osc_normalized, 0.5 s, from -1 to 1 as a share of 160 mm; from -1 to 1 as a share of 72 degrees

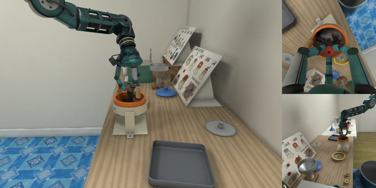R 525 200 172, -1 0 -100, -39 92 0, 20, tips 0 -19 151, 17 10 152, -15 9 151. Base. Camera 537 -489 412, 4 93 -36, 100 -5 0

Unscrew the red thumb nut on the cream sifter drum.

[-0.003, 0.000, 0.003, 0.002, 0.001, 0.805, 0.93, 0.000, -0.021, 0.016, 0.018, 0.009, 0.030, -0.023, 0.011, 0.027, 0.000, 0.000, 0.000]
